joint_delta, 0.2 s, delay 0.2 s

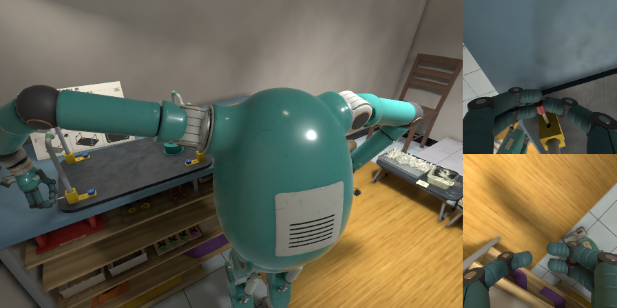R joints 23 83 -83 115 -151 37 104, 138 -413 603, -1 -1 -100, -84 54 1, 18, tips 0 -18 130, 12 17 131, -12 17 131. L joints 74 117 -116 71 -36 61 -60, 194 717 885, 4 -16 -99, 99 -11 6, 4, tips 0 13 130, 12 -6 130, -12 -10 131. Torso joints 467. Base. Camera -564 287 1466, 81 -22 -54, -26 -96 -1

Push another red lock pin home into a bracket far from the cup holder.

R500498499498501500499500t500500499i500500500m500500500 L578512448519461501528496t500497499i500500500m500506496 T501 B500500500
